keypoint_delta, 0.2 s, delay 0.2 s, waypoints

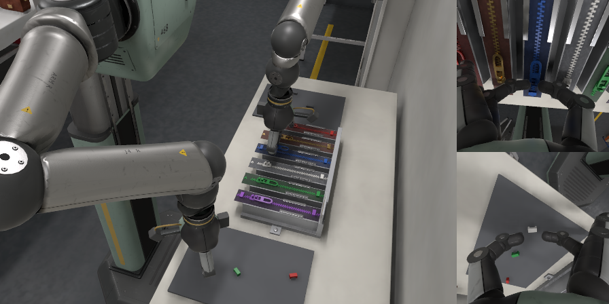R -57 733 470, 0 100 3, -30 -3 95, 26, tips 0 -23 129, 23 99 132, 0 21 131, -23 102 129. L 123 698 791, 1 100 4, -32 4 -95, 10, tips 0 17 129, 23 -94 137, 0 -11 131, -23 -91 137. Base. Camera 761, 0 67 74, 100 0 0

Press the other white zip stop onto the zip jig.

R502508502499500504501500496t500502500i500503497m500498500r500500500 L501504499505500512499500492t500497499i500500500m500503498r500500500 B501500500
